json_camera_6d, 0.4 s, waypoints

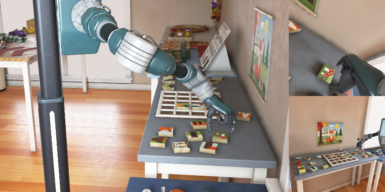R 275 121 1374, 0 95 31, 96 9 -25, 41, tips 15 9 124, 15 85 125, 6 44 74, -10 40 66, -21 39 59. Base. Camera 589, 0 -95 -31
{"arm": {"position": [0.275, 0.121, 1.374], "rotation": [0.263, -0.302, 0.916, 0.965, 0.086, -0.248], "gripper": 0.041, "thumb": [0.015, 0.009, 0.124], "index": [0.015, 0.085, 0.125], "middle": [0.006, 0.044, 0.074], "ring": [-0.010, 0.040, 0.066], "little": [-0.021, 0.039, 0.059]}, "base": [0.000, 0.000, 0.000]}

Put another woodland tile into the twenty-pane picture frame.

{"arm": {"position": [0.275, 0.150, 1.386], "rotation": [0.278, -0.296, 0.914, 0.961, 0.089, -0.264], "gripper": 0.033, "thumb": [0.015, 0.014, 0.124], "index": [0.015, 0.079, 0.125], "middle": [0.006, 0.044, 0.074], "ring": [-0.010, 0.040, 0.065], "little": [-0.021, 0.039, 0.060]}, "base": [0.000, 0.000, 0.000]}
